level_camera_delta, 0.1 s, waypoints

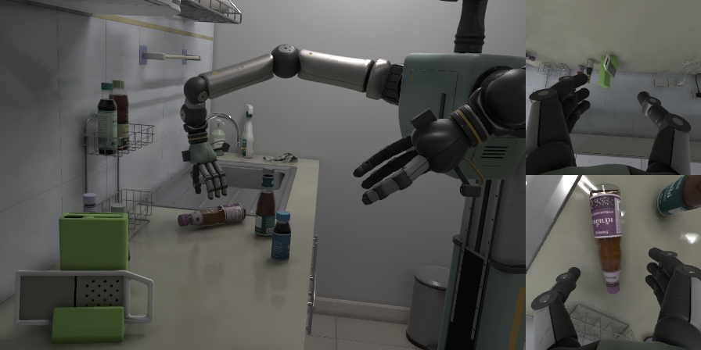R -141 393 1457, 22 97 -5, 56 -17 -81, 100, tips 0 -60 145, 23 58 147, 0 58 147, -23 58 146. L 177 179 737, -75 64 14, -19 0 -98, 72, tips 0 46 145, 23 -45 147, 0 -44 147, -23 -44 147. Base. Camera 502, 1 22 97, 100 -6 0

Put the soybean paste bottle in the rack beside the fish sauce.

R500503500500500500495t500504500i500497500m500497500r500496500 L499500500500500500501t500500500i500501500m500501500r500500500 B500499500
